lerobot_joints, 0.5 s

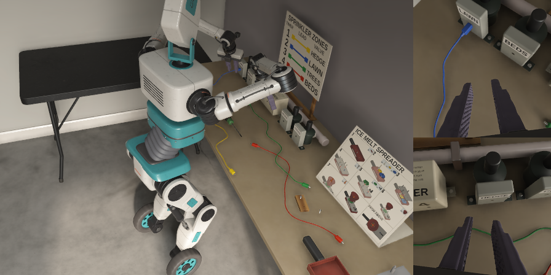R joints 119 27 -115 107 -91 78 -74, 501 -147 949, 34 -18 -92, -49 -87 0, 30. L joints 116 37 -115 105 -100 79 -82, 544 225 951, 39 23 -89, 52 -86 0, 30. Torso joints 315. Base. Camera -735 -1292 2070, 46 62 -63, 82 -57 4
{"right_j1.pos": 118.5, "right_j2.pos": 27.3, "right_j3.pos": -114.9, "right_j4.pos": 107.3, "right_j5.pos": -90.9, "right_j6.pos": 78.2, "right_j7.pos": -73.7, "right_grip.pos": 23, "left_j1.pos": 115.6, "left_j2.pos": 37.3, "left_j3.pos": -114.9, "left_j4.pos": 105.2, "left_j5.pos": -99.9, "left_j6.pos": 79.2, "left_j7.pos": -81.7, "left_grip.pos": 23, "t1.pos": 315.1, "forward.pos": 0.0, "left.pos": 0.0, "turn_left.pos": 0.0}

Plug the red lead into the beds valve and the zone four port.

{"right_j1.pos": 123.4, "right_j2.pos": 43.9, "right_j3.pos": -120.3, "right_j4.pos": 118.8, "right_j5.pos": -94.8, "right_j6.pos": 80.5, "right_j7.pos": -72.3, "right_grip.pos": 23, "left_j1.pos": 115.0, "left_j2.pos": 23.7, "left_j3.pos": -111.7, "left_j4.pos": 101.5, "left_j5.pos": -87.5, "left_j6.pos": 88.4, "left_j7.pos": -54.0, "left_grip.pos": 23, "t1.pos": 316.1, "forward.pos": 0.0, "left.pos": 0.0, "turn_left.pos": 0.0}
